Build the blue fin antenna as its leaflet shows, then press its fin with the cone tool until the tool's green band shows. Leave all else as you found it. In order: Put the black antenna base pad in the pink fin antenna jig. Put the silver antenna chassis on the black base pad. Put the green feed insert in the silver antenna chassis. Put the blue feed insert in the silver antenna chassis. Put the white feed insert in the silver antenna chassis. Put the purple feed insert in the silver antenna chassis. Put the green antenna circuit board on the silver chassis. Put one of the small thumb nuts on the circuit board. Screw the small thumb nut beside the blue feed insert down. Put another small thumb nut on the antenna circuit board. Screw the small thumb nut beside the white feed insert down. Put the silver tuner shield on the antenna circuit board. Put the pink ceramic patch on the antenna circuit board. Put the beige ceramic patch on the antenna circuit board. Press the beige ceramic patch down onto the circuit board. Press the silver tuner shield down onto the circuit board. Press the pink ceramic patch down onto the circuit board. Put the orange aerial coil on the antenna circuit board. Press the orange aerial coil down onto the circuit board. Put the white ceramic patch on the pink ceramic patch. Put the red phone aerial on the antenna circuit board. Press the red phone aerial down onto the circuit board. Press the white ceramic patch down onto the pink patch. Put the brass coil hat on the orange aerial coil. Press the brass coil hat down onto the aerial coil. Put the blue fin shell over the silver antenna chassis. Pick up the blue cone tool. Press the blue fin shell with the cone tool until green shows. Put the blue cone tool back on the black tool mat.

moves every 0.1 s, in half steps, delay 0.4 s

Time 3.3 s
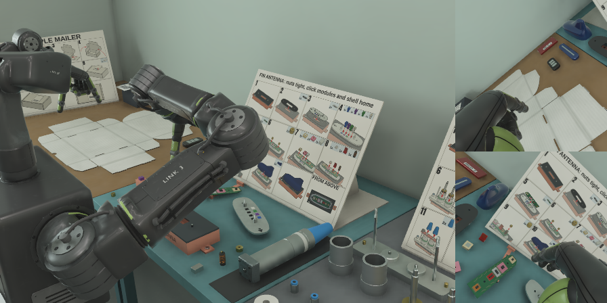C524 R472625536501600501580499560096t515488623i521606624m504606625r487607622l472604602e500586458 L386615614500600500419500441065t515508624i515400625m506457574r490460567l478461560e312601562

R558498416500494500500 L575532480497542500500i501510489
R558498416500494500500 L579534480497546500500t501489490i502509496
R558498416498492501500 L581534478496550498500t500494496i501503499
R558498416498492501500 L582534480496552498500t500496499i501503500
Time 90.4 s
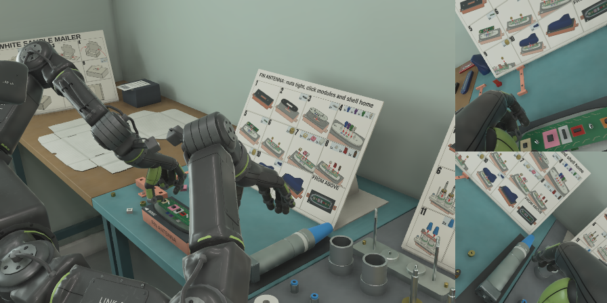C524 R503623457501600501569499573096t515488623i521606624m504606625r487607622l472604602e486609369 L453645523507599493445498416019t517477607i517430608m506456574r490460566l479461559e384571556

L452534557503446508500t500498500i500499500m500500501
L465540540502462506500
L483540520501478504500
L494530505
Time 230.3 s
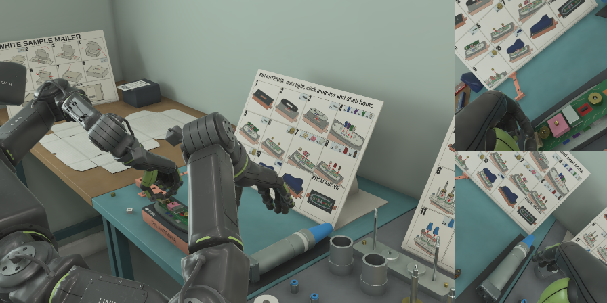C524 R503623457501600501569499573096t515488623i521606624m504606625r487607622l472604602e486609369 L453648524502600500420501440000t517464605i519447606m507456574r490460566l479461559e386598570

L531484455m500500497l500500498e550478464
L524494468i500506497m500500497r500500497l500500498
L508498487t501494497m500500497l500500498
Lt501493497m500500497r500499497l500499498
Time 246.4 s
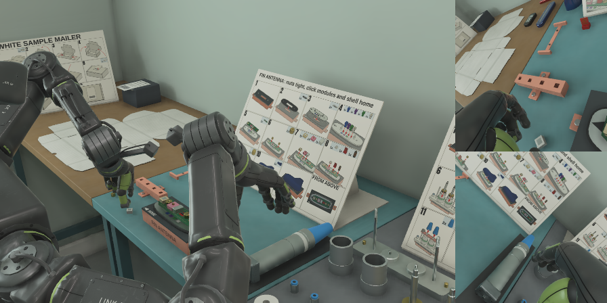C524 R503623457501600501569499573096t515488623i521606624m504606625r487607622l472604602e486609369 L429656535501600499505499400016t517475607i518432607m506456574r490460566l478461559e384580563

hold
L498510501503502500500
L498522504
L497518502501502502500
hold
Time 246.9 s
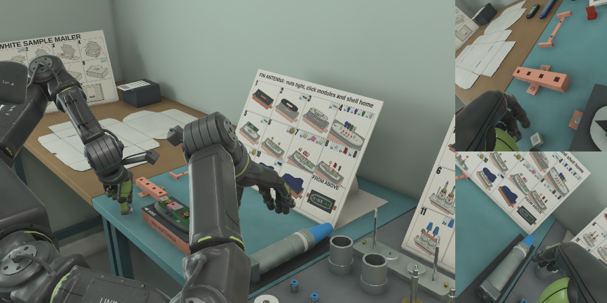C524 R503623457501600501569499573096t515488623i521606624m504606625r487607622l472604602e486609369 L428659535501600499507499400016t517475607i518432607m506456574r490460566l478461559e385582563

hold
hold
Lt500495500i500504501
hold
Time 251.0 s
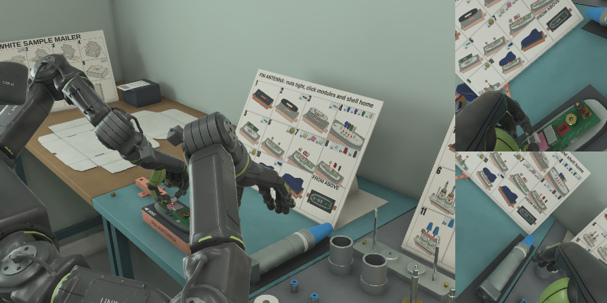C524 R503623457501600501569499573096t515488623i521606624m504606625r487607622l472604602e486609369 L460644516501600501419501442004t518468607i518444609m506455563r490458556l478458551e391581559

L498500501
L497504502
L497506502500502500500
hold
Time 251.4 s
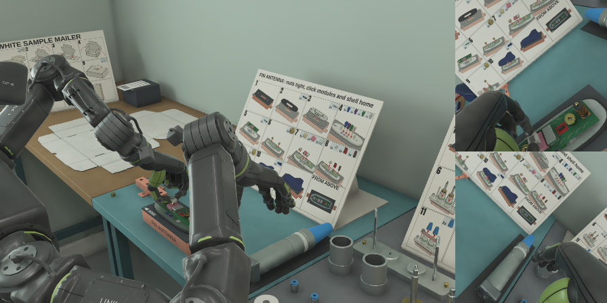C524 R503623457501600501569499573096t515488623i521606624m504606625r487607622l472604602e486609369 L460644516502600500419501442004t518468607i518444609m506455563r490458556l478458551e390581560

L498502504500500500500
L498502504
L500502503
hold
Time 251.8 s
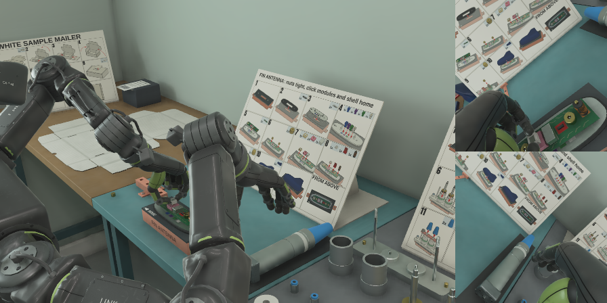C524 R503623457501600501569499573096t515488623i521606624m504606625r487607622l472604602e486609369 L459645516501600500418501443004t518468607i518444609m506455563r490458556l478458551e390581560

L497502500t499498498r500499500
hold
hold
hold
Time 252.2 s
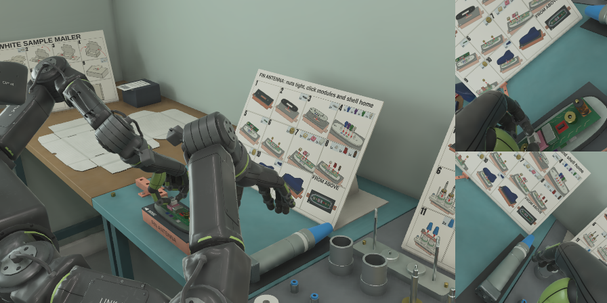C524 R503623457501600501569499573096t515488623i521606624m504606625r487607622l472604602e486609369 L460646517501600500418501442004t518468607i518444609m506455563r490458556l478458551e390582560

Lt500499499i501504498
Lt501500500i500501500
Lt500502500i500498500
Lt500505501i500495500
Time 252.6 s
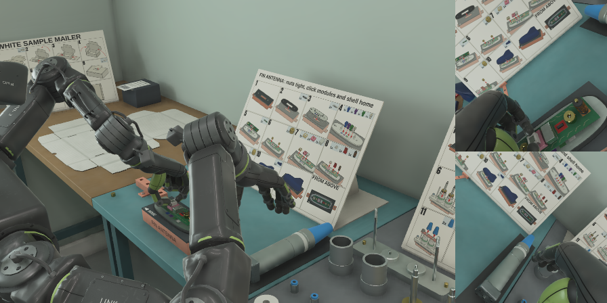C524 R503623457501600501569499573096t515488623i521606624m504606625r487607622l472604602e486609369 L460646517501600500418501442004t517468607i518444609m506455563r490457556l478458551e391582560

hold
Lt499502500i499496500m500500501
Lt500497499i499496499m500501505r500500503l500501501
Lm500502507r500501504l501502505
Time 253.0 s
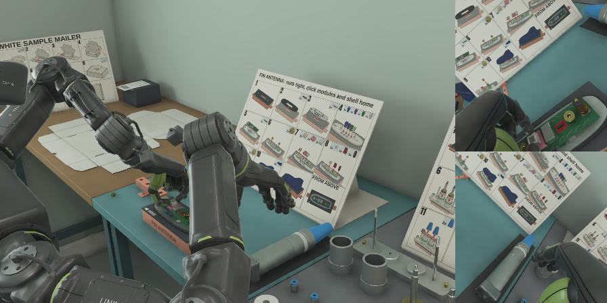C524 R503623457501600501569499573096t515488623i521606624m504606625r487607622l472604602e486609369 L459646517501600500418501442007t517471607i518442609m506455563r490457556l478458551e391582560

L498488501i500499499m500502508r500504505l500502504
L499470506m500500506r500502506l501502504
L505460524499500498500m500499504r500500504l500501505
L513464548495500496500m500500502r500499503
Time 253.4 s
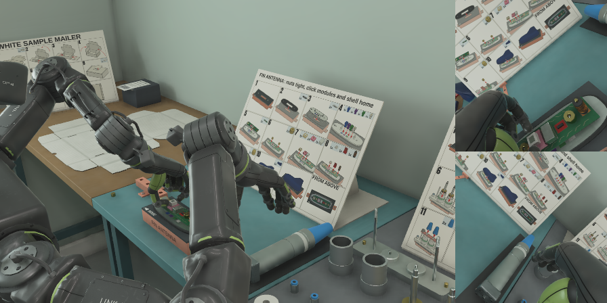C524 R503623457501600501569499573096t515488623i521606624m504606625r487607622l472604602e486609369 L459646517501600500418501442009t517471607i518437608m506456567r490457558l478459552e391582560

L520478572492498496500m500500502r500500502e460514529
L527492592491498494500e458526533
L530502602491498491500r500501501e457536536
L529508605490498493500r500500501e462542533
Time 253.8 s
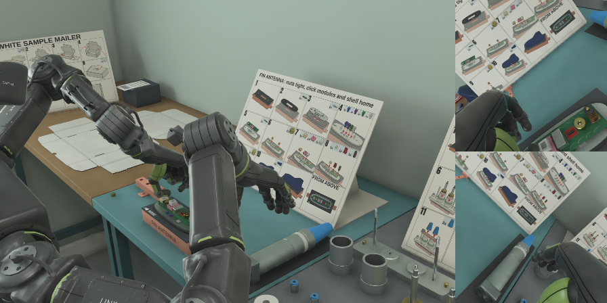C524 R503623457501600501569499573096t515488623i521606624m504606625r487607622l472604602e486609369 L461640521502600499418501442008t517470607i518437608m506457573r490459564l478461558e386582563

L530508606489498491500e468542528
L530512606489498491500e475540523
L529514605490498490500
L528518603491498491500
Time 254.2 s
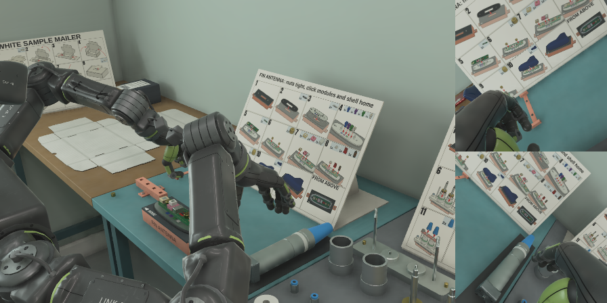C524 R503623457501600501569499573096t515488623i521606624m504606625r487607622l472604602e486609369 L468640542507599491419500441008t517470607i518437608m506457574r490460565l478461559e377589570

L528524596491498491500
L524534581492498493500
L517540557495498496500
L507540527498500497500
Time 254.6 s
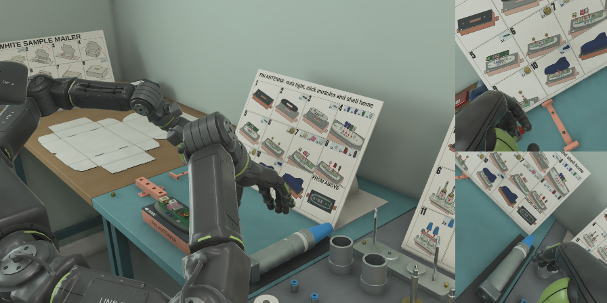C524 R503623457501600501569499573096t515488623i521606624m504606625r487607622l472604602e486609369 L475643565513598483420500440008t517470607i518437608m506457574r490460566l478461559e374597574

L502530506
hold
hold
hold
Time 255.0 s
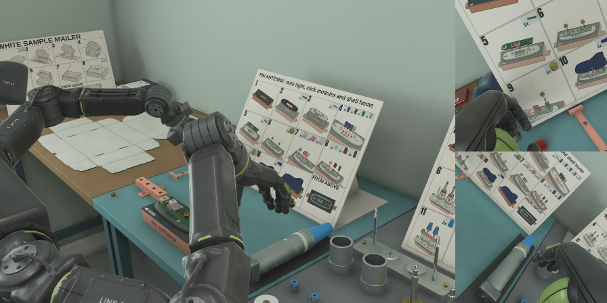C524 R503623457501600501569499573096t515488623i521606624m504606625r487607622l472604602e486609369 L479652578516597479420500440008t517470607i518437608m506457574r490460566l478461559e375605576

L498498501
L498510501500498500500e502496499
L499532498500496500500
L499538496500496500500
L498532497
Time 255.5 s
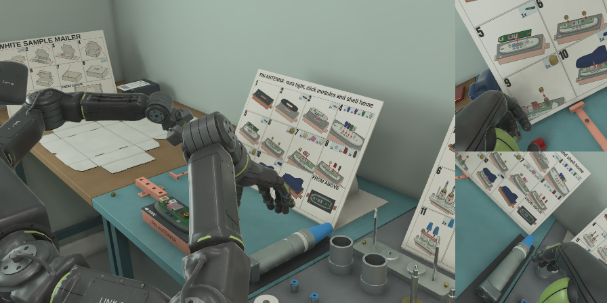C524 R503623457501600501569499573096t515488623i521606624m504606625r487607622l472604602e486609369 L479654578516597479420500440008t517470607i518437608m506457574r490460566l478461559e375606576

L498518501
hold
hold
hold
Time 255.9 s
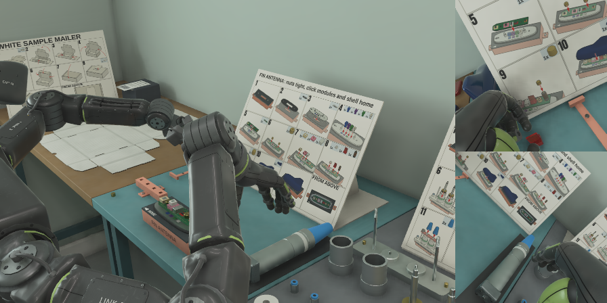C524 R503623457501600501569499573096t515488623i521606624m504606625r487607622l472604602e486609369 L479660577516597480422500438008t517470607i518437608m506457574r490460566l478461559e376607576

Lt500495500i501505500
hold
Li500505500
Li500505500
Lt500501499i500502499
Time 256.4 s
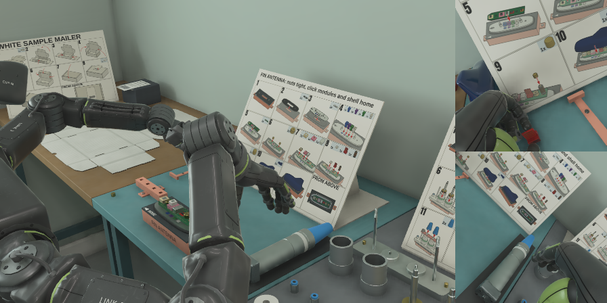C524 R503623457501600501569499573096t515488623i521606624m504606625r487607622l472604602e486609369 L479662578516597480422500438008t517470607i518437608m506457574r490460566l478461559e376608576

L499498498t501499498i501504497m500500497r500500498l501499498
L499494498t501497497r500500497
L499486498t501495498i501505498m500500497l501499497
L497478500m500500497r500500497
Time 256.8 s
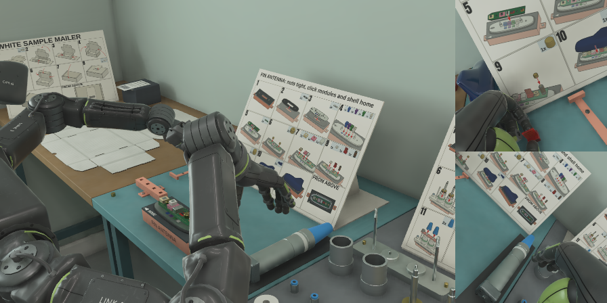C524 R503623457501600501569499573096t515488623i521606624m504606625r487607622l472604602e486609369 L479662578516597480422500438001t517466607i518442609m506457574r490460566l478461559e376608576

L497472500t500496499m500500497r500500497l500500498
L497478500m500500497l500500498
L497488500m500500497r500500497l500500498
hold
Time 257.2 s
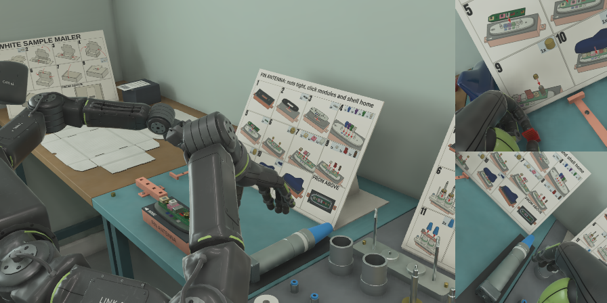C524 R503623457501600501569499573096t515488623i521606624m504606625r487607622l472604602e486609369 L479660577516597480422500438001t518466606i519443608m506457571r490460563l479460557e375607576

Lm500500497r499500497l500499498
hold
L497494490t500494497i501506497m500500497r500499498l500499498
L492490469t500493497m500499498l500499498
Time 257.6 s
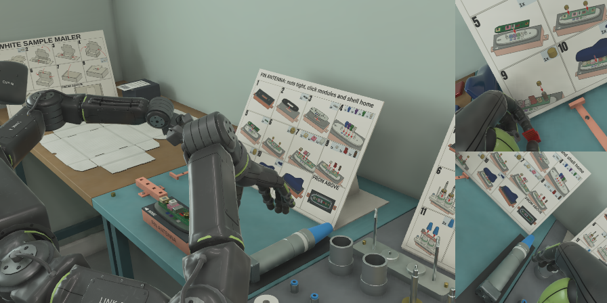C524 R503623457501600501569499573096t515488623i521606624m504606625r487607622l472604602e486609369 L479657577516597480422500438001t518466606i519443608m506457567r491460560l479460554e375606576

L486482443t500492497i501507496r500499499e493480498
L482476421m500499499r499499499e496472495
L479470406
L477468398
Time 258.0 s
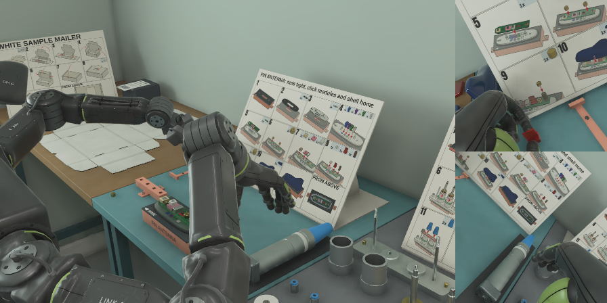C524 R503623457501600501569499573096t515488623i521606624m504606625r487607622l472604602e486609369 L479656576516597480422500438001t518466606i519443608m506457564r490459557l478459552e375605576

L476470396m500499500r500499499
L476468396500498500500
L476468396e523462481
L476468396e530458476
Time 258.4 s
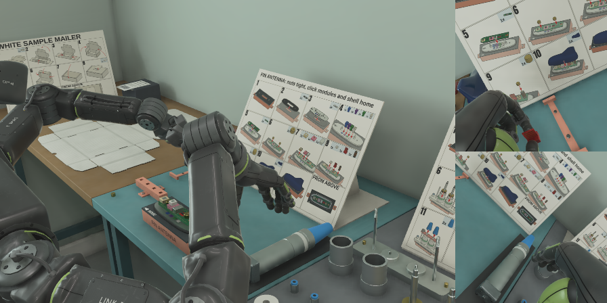C524 R503623457501600501569499573096t515488623i521606624m504606625r487607622l472604602e486609369 L475651558517597480422501438001t517466606i518443608m506456563r490458556l478458551e374600575

L476472396498500501500e534460472
L476474396
L478486405
L482498417
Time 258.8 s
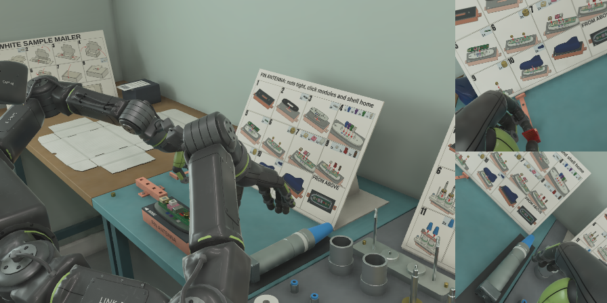C524 R503623457501600501569499573096t515488623i521606624m504606625r487607622l472604602e486609369 L471645536517597480423501437002t517466606i518443608m506455563r490457556l478458551e379592571

L485514439
L491528467
L495526489
L497514500
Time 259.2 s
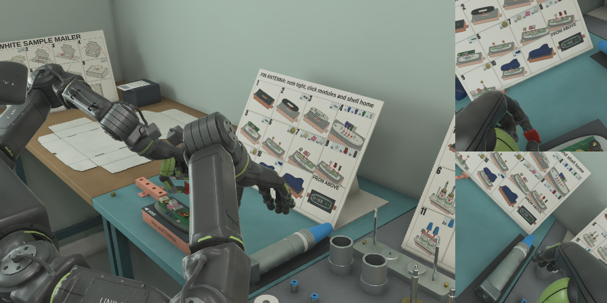C524 R503623457501600501569499573096t515488623i521606624m504606625r487607622l472604602e486609369 L466641514517596480423501437002t517466606i518443608m506455563r490457556l478458551e388586564

hold
hold
hold
L497498502495498496500
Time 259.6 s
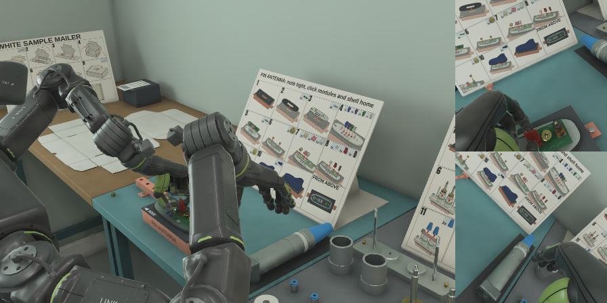C524 R503623457501600501569499573096t515488623i521606624m504606625r487607622l472604602e486609369 L465646508517596480423500437002t517466606i518443608m506455563r490457556l478458551e392587563

L498500504492496493500
L498504504e495502504
L497508502
L497506500
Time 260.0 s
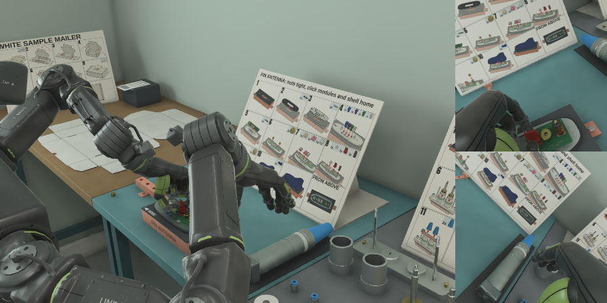C524 R503623457501600501569499573096t515488623i521606624m504606625r487607622l472604602e486609369 L465646508518596479423500436002t517466606i518443608m506455563r490457556l478458551e392588563

L498504501
L500502503
L500502503
L498502501
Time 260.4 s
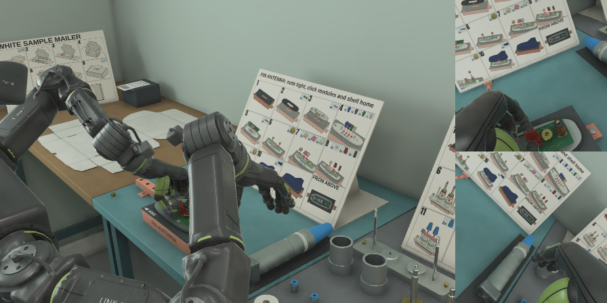C524 R503623457501600501569499573096t515488623i521606624m504606625r487607622l472604602e486609369 L465647508520595477424500435002t517466606i518443608m506455563r490457556l478458551e391589564

hold
L497502500
hold
hold
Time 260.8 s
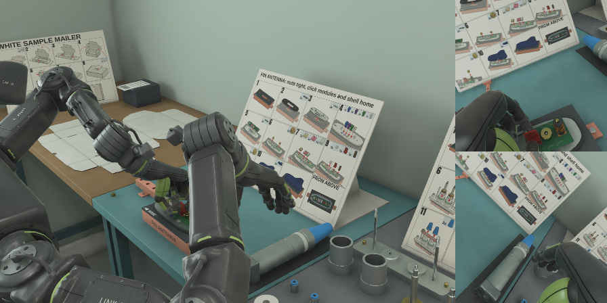C524 R503623457501600501569499573096t515488623i521606624m504606625r487607622l472604602e486609369 L465648509520595477424501435002t517466606i518443608m506455563r490457556l478458551e391589564

L496500501
L494498502498498501500
L496498501498492501500
L497500500500490500500
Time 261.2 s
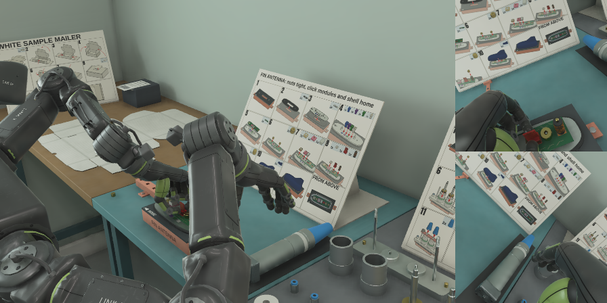C524 R503623457501600501569499573096t515488623i521606624m504606625r487607622l472604602e486609369 L465648509520595477424501435002t517466606i518443608m506455563r490457556l478458551e391589564

L500500500502504499500
L501500502500516500500
L500500503499506498500
L496500501499490498500
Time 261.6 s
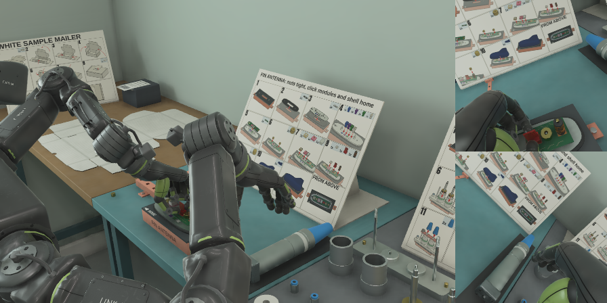C524 R503623457501600501569499573096t515488623i521606624m504606625r487607622l472604602e486609369 L465648509521595478427500432002t517466607i518443608m506455563r490457556l478458551e392589563

L496500501500492500500
L497502500500502500500
hold
hold
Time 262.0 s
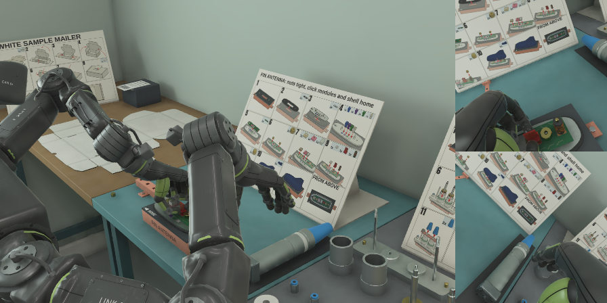C524 R503623457501600501569499573096t515488623i521606624m504606625r487607622l472604602e486609369 L465648509521595477425501434002t517466606i518443608m506455563r490457556l478458551e391589564

hold
Lt501495498i501506497
Lt500498499i500502499
Lt500501500i500499500
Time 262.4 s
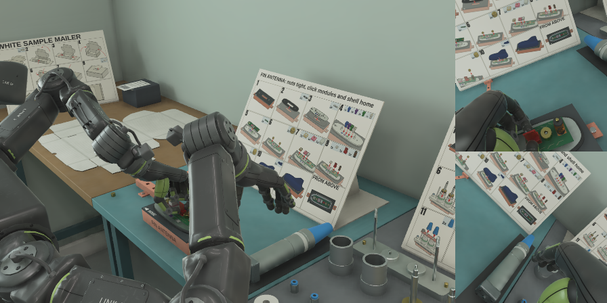C524 R503623457501600501569499573096t515488623i521606624m504606625r487607622l472604602e486609369 L465648509521595477424501435002t517466606i518443608m506455563r490457556l478458551e391590564

Lt500504501i500497500
Lt500506501i499495500
hold
Lt500501499i499496500m500501502r500501502l500501501
Lm500501505r500501504l500502504
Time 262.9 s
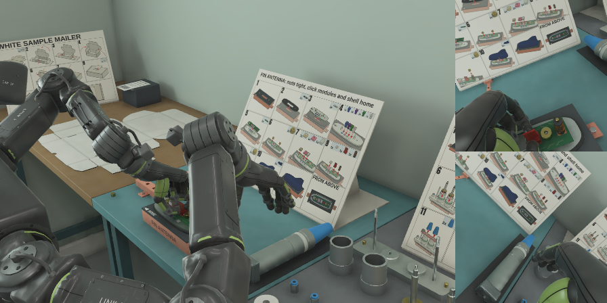C524 R503623457501600501569499573096t515488623i521606624m504606625r487607622l472604602e486609369 L465649509521595477424501435003t517466606i518442608m506455563r490457556l478458551e391590564

L500496500m500500506l501503504
L499488498t500499500m500500506r500501506l501501505
L498482494m500500506
L496486495m500500502r500501505l500500503
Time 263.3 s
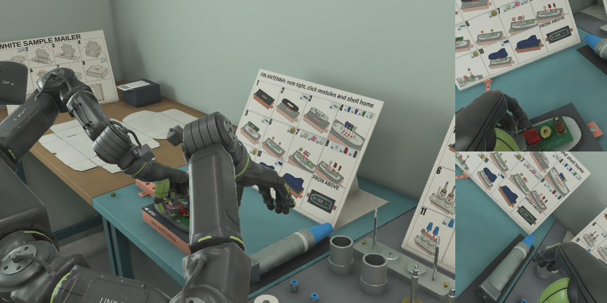C524 R503623457501600501569499573096t515488623i521606624m504606625r487607622l472604602e486609369 L465649509521595477424500435010t517471607i518437608m506455564r490458557l478459551e391590564

Lm500500502r500501503
L498498501m500500502r500500502l500500502
L498498501m500500502r500500501
Lt500495500i501505500m500501502
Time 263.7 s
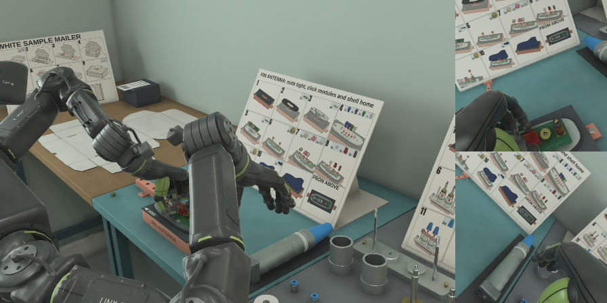C524 R503623457501600501569499573096t515488623i521606624m504606625r487607622l472604602e486609369 L465647508521595477424500435009t517470606i518436608m506456572r490459563l479461557e391589564

hold
Li501505500
Li500505500
Lt500499500i500505500
Lt500499500i500505500
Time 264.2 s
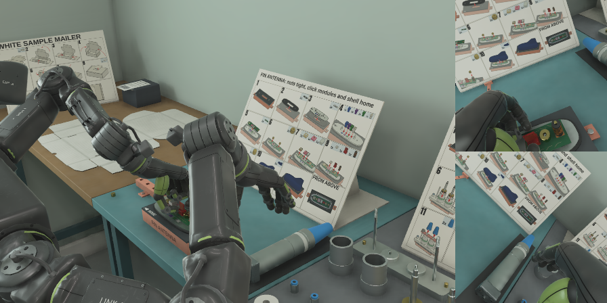C524 R503623457501600501569499573096t515488623i521606624m504606625r487607622l472604602e486609369 L465646508521595477424500435006t517468607i518438608m506456574r490460566l478461559e391589564

Lt500498500i501506500
Lt500497500i501504499
Lt500497500
Lt500496500i500500499
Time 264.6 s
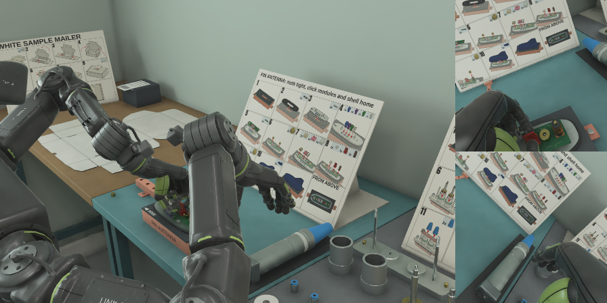C524 R503623457501600501569499573096t515488623i521606624m504606625r487607622l472604602e486609369 L465646508521595477424500435000t517464607i518444608m506457574r490460566l478461559e391589564

Lt500499498i500503498
Lt501497497i501506497m500500498r500500498l501500499
Lt501495496i502509495m500500497r500500497l501500497
Lt501494496m500500497
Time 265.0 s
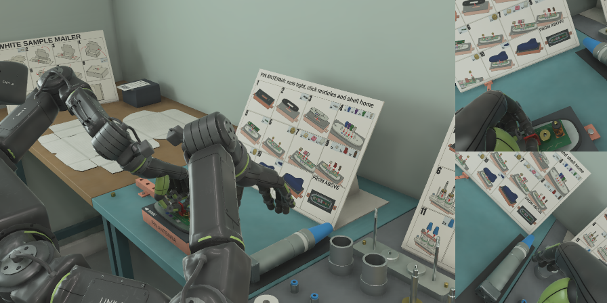C524 R503623457501600501569499573096t515488623i521606624m504606625r487607622l472604602e486609369 L465646508521595477424500435000t517462607i519447608m506457574r490460566l478461559e391589564

Lt501493497m500500497r500500497
L497504500m500500497r500500497l501499498
L497510500m500500497l501499498
L497518500m500500497r500500497l500499498e504504499
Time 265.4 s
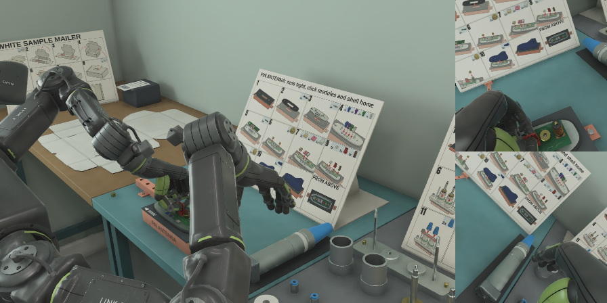C524 R503623457501600501569499573096t515488623i521606624m504606625r487607622l472604602e486609369 L465646508521595477424500435000t518461606i521449608m506457572r490460564l479461557e391589564

L497524500m500500497l500500498
L497524500m500500497r500499497l500500498
hold
Lm500500497r500499498l500499498
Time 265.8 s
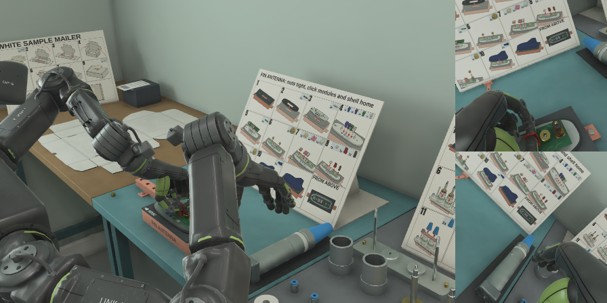C524 R503623457501600501569499573096t515488623i521606624m504606625r487607622l472604602e486609369 L466647508521595477424501435000t518461605i522449607m506457569r490460561l479460555e392589564

hold
Lt500495499i499506498m500499499r500499499
Lt500498499i499502499m500500501r500500501l500500501
Lt500501500i500499500m500500502l500501501
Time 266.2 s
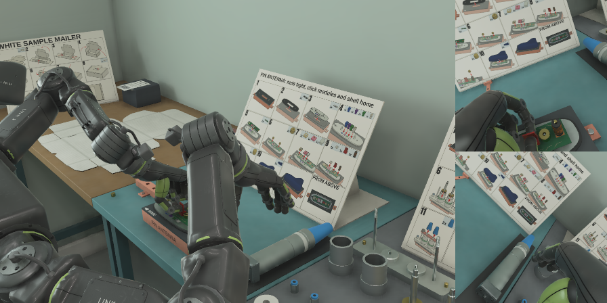C524 R503623457501600501569499573096t515488623i521606624m504606625r487607622l472604602e486609369 L465648508522595477424502434000t518461604i522448606m506457565r490459558l479459552e392589564

Lt500504500i500497500
Lt500506501i501495501
Lt500509505i500489503m500500504r500500502l500500502
Lt500512507i497487505m500500506
